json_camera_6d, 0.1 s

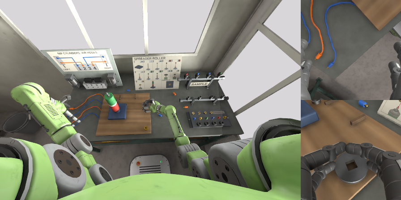R -45 34 922, -72 -18 67, 58 -69 43, 0, tips 19 -13 140, 18 0 136, -18 34 146, -18 -33 146. L -495 96 669, 4 49 87, 71 60 -37, 126, tips 18 74 147, 18 -74 147, -18 -74 147, -18 74 147. Base. Camera 840, 0 -53 -85
{"right": {"position": [-0.045, 0.034, 0.922], "rotation": [-0.387, -0.700, -0.600, 0.581, -0.691, 0.430], "gripper": 0.000, "thumb": [0.019, -0.013, 0.140], "index": [0.018, 0.000, 0.136], "middle": [-0.018, 0.034, 0.146], "ring": [-0.018, -0.033, 0.146]}, "left": {"position": [-0.495, 0.096, 0.669], "rotation": [0.706, -0.631, 0.321, 0.707, 0.601, -0.373], "gripper": 0.126, "thumb": [0.018, 0.074, 0.147], "index": [0.018, -0.074, 0.147], "middle": [-0.018, -0.074, 0.147], "ring": [-0.018, 0.074, 0.147]}, "base": [0.000, 0.000, 0.000]}

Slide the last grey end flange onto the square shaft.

{"right": {"position": [-0.046, 0.032, 0.918], "rotation": [-0.387, -0.700, -0.600, 0.581, -0.691, 0.431], "gripper": 0.037, "thumb": [0.019, -0.027, 0.147], "index": [0.018, 0.027, 0.146], "middle": [-0.018, 0.024, 0.147], "ring": [-0.018, -0.024, 0.147]}, "left": {"position": [-0.495, 0.096, 0.669], "rotation": [0.706, -0.631, 0.321, 0.707, 0.601, -0.373], "gripper": 0.126, "thumb": [0.018, 0.074, 0.147], "index": [0.018, -0.074, 0.147], "middle": [-0.018, -0.074, 0.147], "ring": [-0.018, 0.074, 0.147]}, "base": [0.000, 0.000, 0.000]}
